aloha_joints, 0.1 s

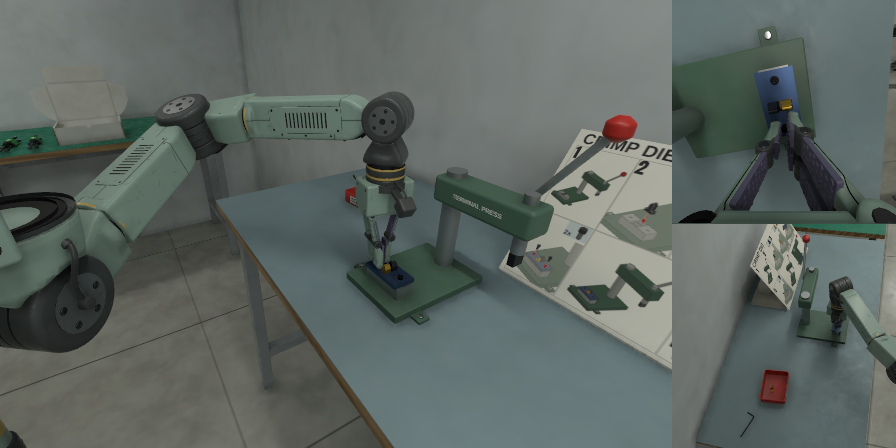R joints -33 109 82 103 70 94 49, 674 -173 66, 0 0 -100, -86 50 0, 6. Torso joints 537. Base. Camera 211 -467 416, 67 58 -47, 65 -76 -1
[-0.579, 1.903, 1.425, 1.790, 1.216, 1.634, 0.850, 0.05, 0.537, 0.000, 0.000, 0.000]

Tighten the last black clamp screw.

[-0.581, 1.901, 1.424, 1.794, 1.216, 1.634, 0.844, 0.03, 0.537, 0.000, 0.000, 0.000]
